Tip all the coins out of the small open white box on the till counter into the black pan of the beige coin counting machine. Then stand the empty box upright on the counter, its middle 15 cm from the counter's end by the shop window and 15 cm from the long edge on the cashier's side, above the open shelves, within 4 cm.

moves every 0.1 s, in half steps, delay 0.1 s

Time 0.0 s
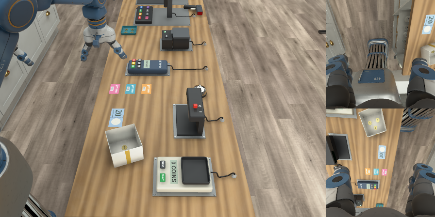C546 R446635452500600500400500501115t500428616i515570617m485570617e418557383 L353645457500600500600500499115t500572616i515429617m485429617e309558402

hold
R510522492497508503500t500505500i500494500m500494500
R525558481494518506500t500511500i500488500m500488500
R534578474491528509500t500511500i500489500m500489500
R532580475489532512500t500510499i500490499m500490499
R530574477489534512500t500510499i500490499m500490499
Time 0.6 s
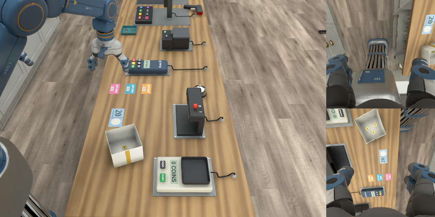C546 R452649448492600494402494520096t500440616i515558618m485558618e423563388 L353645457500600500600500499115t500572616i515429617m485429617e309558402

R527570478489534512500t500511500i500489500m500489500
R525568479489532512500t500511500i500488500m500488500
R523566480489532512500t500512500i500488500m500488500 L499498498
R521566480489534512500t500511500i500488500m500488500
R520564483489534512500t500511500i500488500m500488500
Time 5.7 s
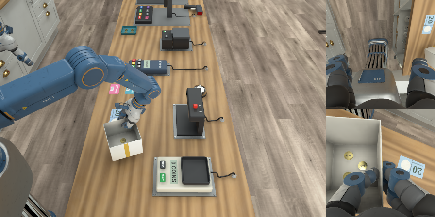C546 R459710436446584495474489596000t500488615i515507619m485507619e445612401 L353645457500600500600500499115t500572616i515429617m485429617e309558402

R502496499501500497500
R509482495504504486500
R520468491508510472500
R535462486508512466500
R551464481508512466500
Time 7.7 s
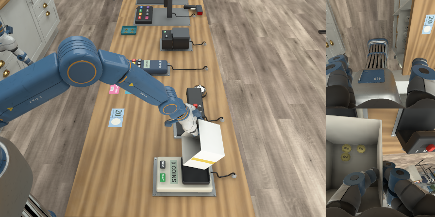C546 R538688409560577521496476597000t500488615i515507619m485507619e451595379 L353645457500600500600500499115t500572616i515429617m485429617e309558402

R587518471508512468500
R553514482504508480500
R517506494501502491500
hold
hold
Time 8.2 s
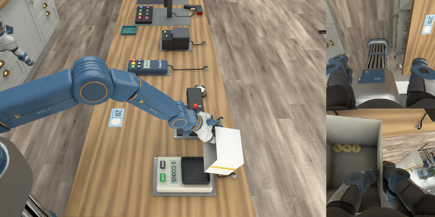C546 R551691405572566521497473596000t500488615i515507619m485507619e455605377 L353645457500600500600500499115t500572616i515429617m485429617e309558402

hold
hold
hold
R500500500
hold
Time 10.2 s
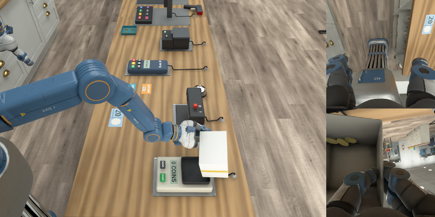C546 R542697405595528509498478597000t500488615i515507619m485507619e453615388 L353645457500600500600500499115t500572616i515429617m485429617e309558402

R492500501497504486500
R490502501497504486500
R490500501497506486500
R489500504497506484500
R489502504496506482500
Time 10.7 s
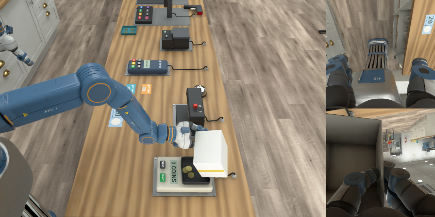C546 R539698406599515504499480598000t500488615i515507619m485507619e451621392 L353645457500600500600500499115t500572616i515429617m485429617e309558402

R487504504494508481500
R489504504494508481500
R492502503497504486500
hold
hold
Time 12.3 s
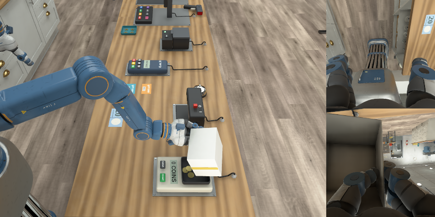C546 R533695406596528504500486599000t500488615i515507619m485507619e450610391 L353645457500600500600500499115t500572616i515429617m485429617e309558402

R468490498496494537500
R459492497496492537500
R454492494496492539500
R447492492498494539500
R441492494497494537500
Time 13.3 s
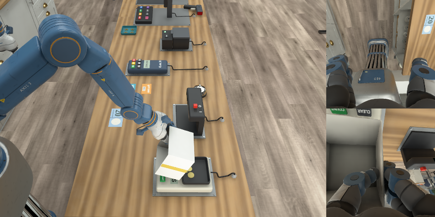C546 R504692404554584511494491599000t500488615i515507619m485507619e440578384 L353645457500600500600500499115t500572616i515429617m485429617e309558402

R437504494497494537500
R437508494496492537500
R437512494496492537500
R435518494496494539500e492504520
R435522494496494539500
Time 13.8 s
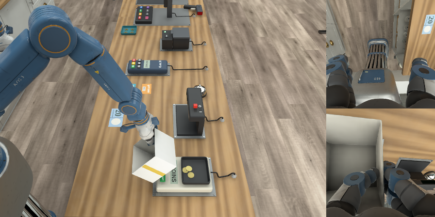C546 R486695402521597511491491599000t500488615i515507619m485507619e437575386 L353645457500600500600500499115t500572616i515429617m485429617e309558402

R435526496496492537500
R437530496496492537500
R437532494496492537500
R435534494497492537500
R435534496497492537500
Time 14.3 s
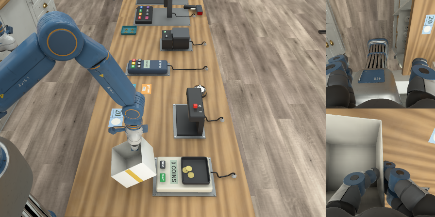C546 R469703401485599508487490599000t500488615i515507619m485507619e440582390 L353645457500600500600500499115t500572616i515429617m485429617e309558402

R435536494496494537500
R435540494496494537500
R435544496497492537500
R442550498498492532500e519566519
R454552496498496526500e516566518
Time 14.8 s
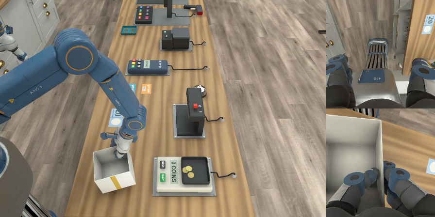C546 R452715401453588503484488598000t500488615i515507619m485507619e445597393 L353645457500600500600500499115t500572616i515429617m485429617e309558402

R472544497497498518500
R487532498
R495518497
R497504499500500500500
hold
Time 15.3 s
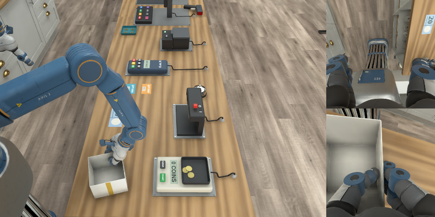C546 R447722400446584502484488598000t500488615i515507619m485507619e447605395 L353645457500600500600500499115t500572616i515429617m485429617e309558402

hold
R502500499t500512492i500491495m500491495
Rt500504498i500497499m500497499
Rt500499500i500501500m500501500
Rt500498500i500502497m500502497
Rt500498500i500504498m500501497
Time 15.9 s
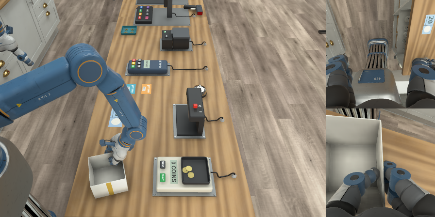C546 R448722400446584502484488598000t500487616i515509620m485509620e447605395 L353645457500600500600500499115t500572616i515429617m485429617e309558402

Rt500498500i500504498m500503497
Rt500494500i500509499m500509499
Rt500492500i500509500m500513500
Rt500495500i500507500m500508500
hold
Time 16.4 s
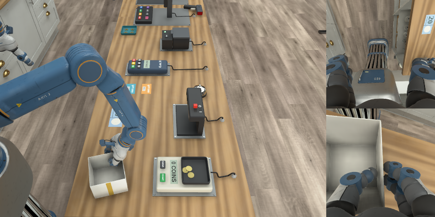C546 R448722400446584502484488598014t500480616i515516617m485517617e447605395 L353645457500600500600500499115t500572616i515429617m485429617e309558402

R500494500t500498500i500504500m500503500
R507468502t500493500i500509500m500508500
R516436503t500487500i500514500m500513500
R521416506t500483500i500517500m500517500
R525408504i500514500
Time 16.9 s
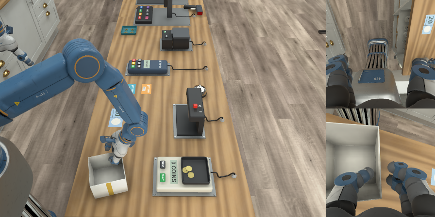C546 R450713401446584502484488598033t500472616i515526617m485526617e445596393 L353645457500600500600500499115t500572616i515429617m485429617e309558402

R530406507
R529414505t500496500
R518448504
R505482503
hold
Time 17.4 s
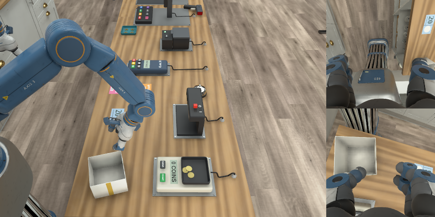C546 R456693402446584502484488598054t500461616i515538617m485537617e441585390 L353645457500600500600500499115t500572616i515429617m485429617e309558402

hold
hold
hold
hold
hold
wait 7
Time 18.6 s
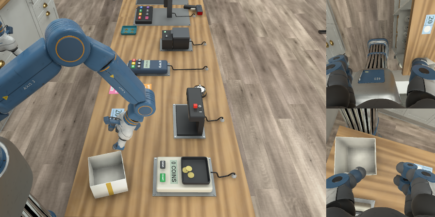C546 R456694402446584502484488598055t500461616i515538617m485538617e441585390 L353645457500600500600500499115t500572616i515429617m485429617e309558402

hold
hold
hold
hold
hold
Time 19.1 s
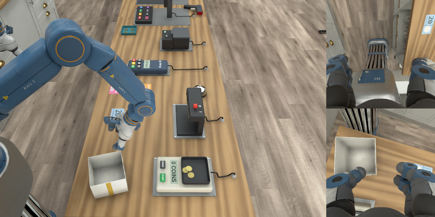C546 R456694402446584502484488598055t500461616i515538617m485538617e441585390 L353645457500600500600500499115t500572616i515429617m485429617e309558402

done
